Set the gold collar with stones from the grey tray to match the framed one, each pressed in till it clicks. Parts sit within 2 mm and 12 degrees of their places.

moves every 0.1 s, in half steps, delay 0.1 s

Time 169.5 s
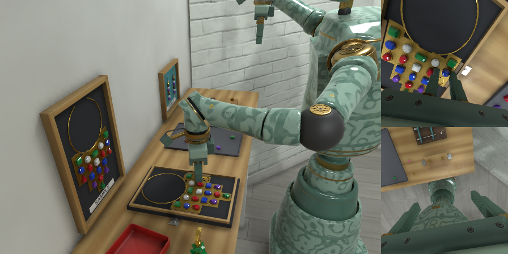C530 R567574539500600500524500597110e590535606 L504640416500600500498500600020e565580378

L501500502
L502490503
L500482504
L498482504
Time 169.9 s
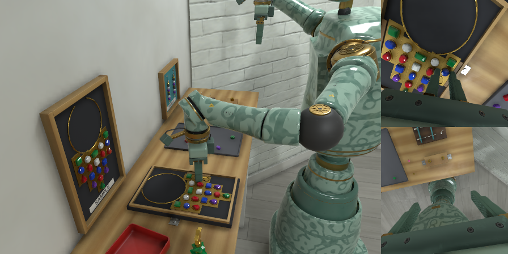C530 R567574539501600500524500597110e590535606 L504638416500600500499500600020e565579378

L496490500
L494498499
hold
hold
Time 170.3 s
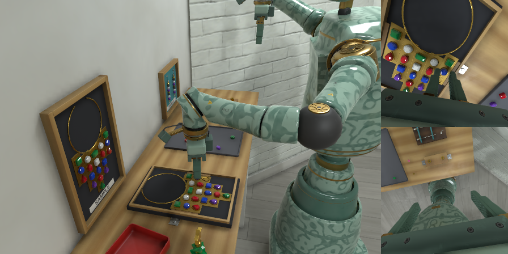C530 R567574540500600500524500597110e590535606 L503637417500600500498500600020e565579378

L503498501500500500480
hold
hold
hold
L500502500
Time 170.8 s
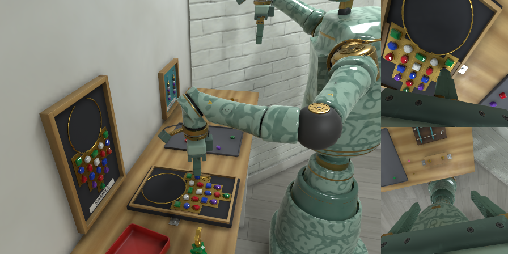C530 R567574540500600500524500597110e590535606 L503637417500600500498500600000e565579378

L500512500
L502520499
L502524499
L502530499
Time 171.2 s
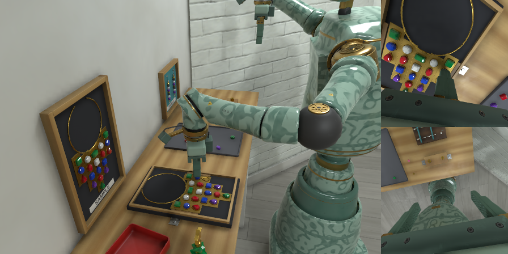C530 R568574540500600500524500597110e590535606 L503638417499600500498500600000e565580378

hold
hold
L502506499
L501484502501502497500
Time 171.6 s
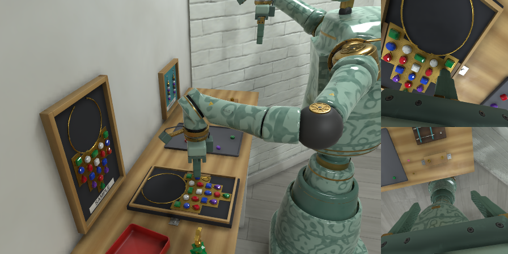C530 R568574540500600500524500597110e590535606 L503638417500600500498500600000e565580378

L497472518500512500500
L496470543500524500520
L489478580500546500500
L482488613502566499500
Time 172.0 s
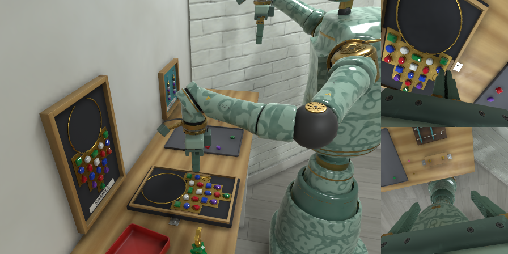C530 R568574539500600500524500597110e590535606 L501633426500600500519500598020e559580383

L477494628502574499500
L480498629500574500500
L484504619501568502500
L485510607501562502500
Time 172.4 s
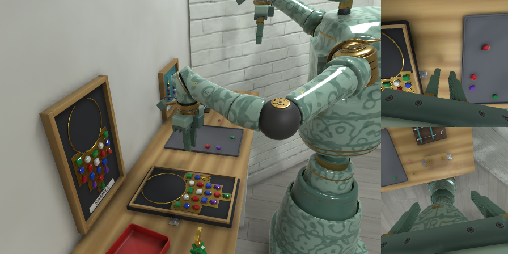C530 R567574540500600500524500597110e590535606 L497632451501600500563500578020e546584400

L485518588500552500500
L489522569502540499500
L494524546503526501500
L497524525501516502500
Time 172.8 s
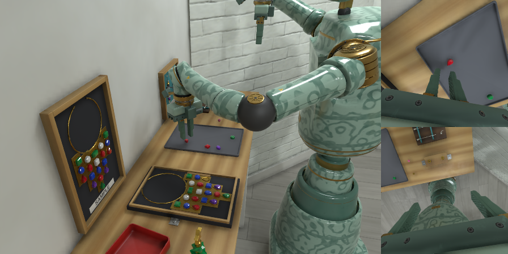C530 R567574540500600500524500597110e590535606 L494636469501600500587499550020e540588414

L499514510
hold
hold
L502500499
hold
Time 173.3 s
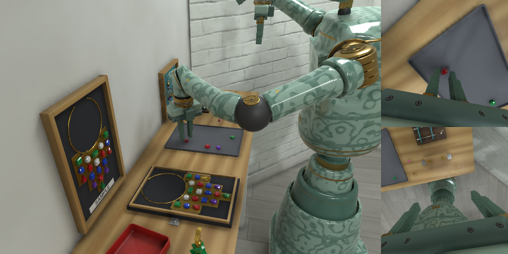C530 R567574540500600500524500597110e590535606 L494639471500600500589500546020e540589415

hold
L502500499
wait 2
L502512499500506500500
L503522498500510500500
L502516499
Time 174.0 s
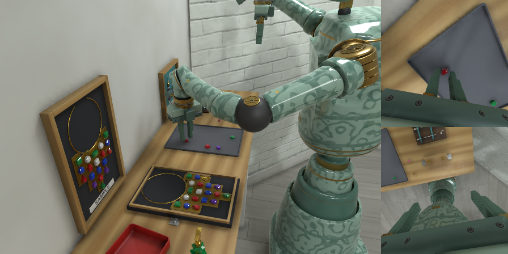C530 R567574540500600500524500597110e590535606 L494641471500600500590500543020e541591415

L500504500500502500487
hold
hold
hold
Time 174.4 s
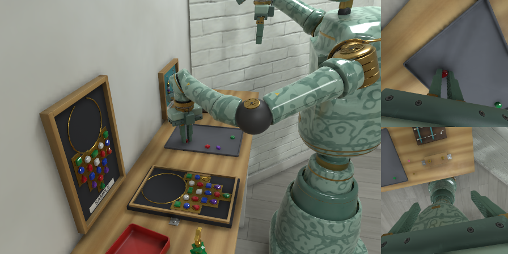C530 R567574540500600500524500597110e590535606 L494642471500600500591500542012e541591415

hold
L502486499
L502472499500502500500
L504466488500512500500
L508466471500528500500
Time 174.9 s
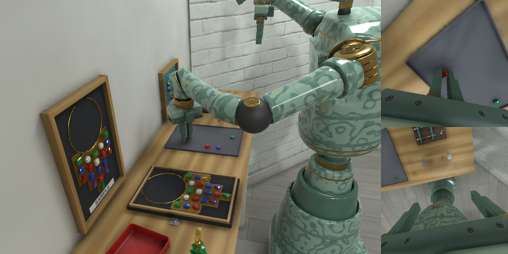C530 R567574540500600500524500597110e590535606 L495638470500600500592500538012e540589413

L513468446500554500500
L520470423500578500500
L525482413502588499500
L524494411501588497500
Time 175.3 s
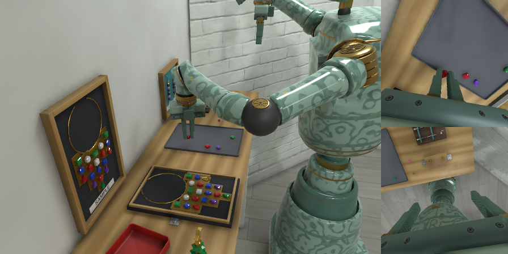C530 R567574540500600500524500597110e590535606 L498632457500600500600500494012e547588400

L522500412499588498500
L524500414500588500500
L525498413500590500500
L524500414499588498500e552504451
